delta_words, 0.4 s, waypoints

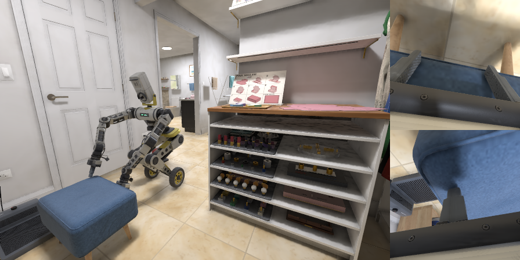R -794 582 1136, -22 91 -36, 85 0 -53, 0. L -589 760 1109, -23 90 -36, 85 1 -53, 110. Base. Camera 957, -1 22 98, 100 2 0

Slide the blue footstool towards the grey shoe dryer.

R right 0 open 1 L left 4 up 5 near 12 tipnear 2 tipleft 1 B504500500
